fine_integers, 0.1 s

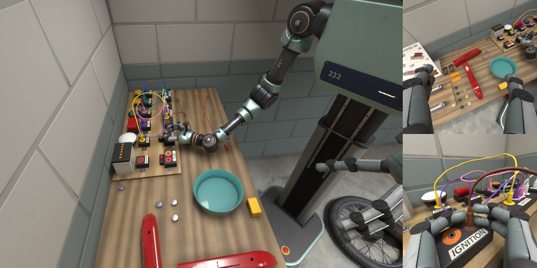R 467 -556 63, 43 -90 -6, -90 -43 -2, 10, tips 0 -14 129, 12 12 130, -12 14 130. L 499 115 402, 56 -56 -61, -79 -57 -22, 126, tips 0 75 145, 12 -74 147, -12 -74 147. Base. Camera 804 115 710, -47 -57 -67, -78 63 2
46664,-55594,6271,15747,-10178,15000,1030,0,-1430,12896,1152,1248,13004,-1151,1371,13047,49852,11544,40239,22787,-13291,12568,12610,0,7514,14545,1152,-7407,14654,-1151,-7407,14654,0,0,0

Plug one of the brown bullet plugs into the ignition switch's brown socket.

46673,-55625,6266,15744,-10185,15007,1746,0,-1828,12955,1152,1648,13104,-1152,1718,13044,49846,11548,40203,22787,-13285,12565,12610,0,7516,14543,1152,-7410,14652,-1151,-7410,14652,-2,6,5
